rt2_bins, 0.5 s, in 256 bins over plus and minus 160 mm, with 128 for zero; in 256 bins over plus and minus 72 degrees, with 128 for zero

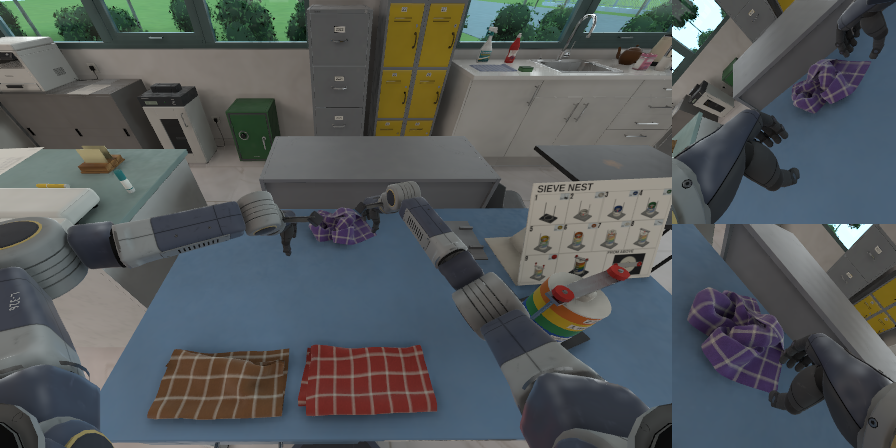R 719 -115 860, 3 1 -100, 95 32 3, 46, tips 15 16 124, 21 77 125, 4 78 126, -13 79 122, -28 80 109. L 568 128 932, 0 0 -100, -100 0 0, 49, tips 14 -15 124, 21 -79 125, 4 -79 126, -12 -80 122, -27 -82 109. Base. Head 0 44. Camera 117 0 1443, 72 0 -70, 0 -100 0

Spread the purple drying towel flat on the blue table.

0 144 132 112 128 128 133 131 128 128 128 128 128 128 128 128 128 128 128 128 128 128 128 128 128 128 128 128 128 124 128 128 128 128 128 128 128 128 128 128 128 128 128 128 128 128 128 128 128 128
